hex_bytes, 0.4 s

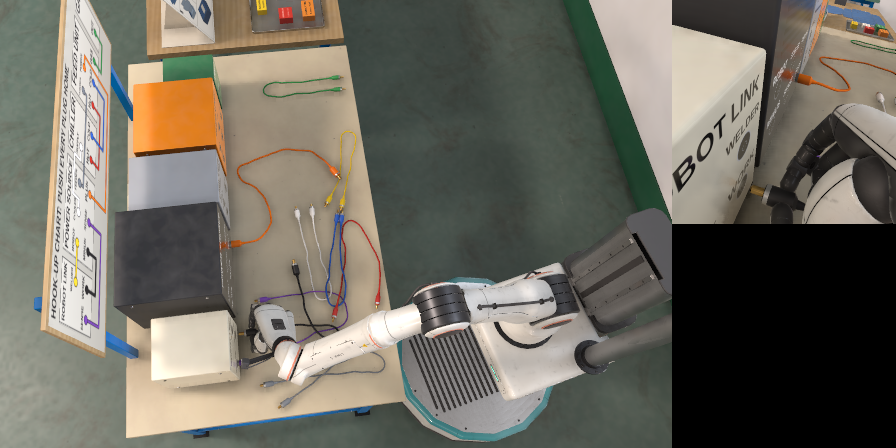R -199 1643 329, -41 91 -4, -10 -1 99, 4, tips 24 48 154, 26 83 156, 9 64 89, -15 61 79, -31 59 72. Base. Camera 1683, 2 93 38, 100 -3 0

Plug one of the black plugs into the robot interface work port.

8837FB836800800800FFF800800800800800800800800800800800800800800800800800800
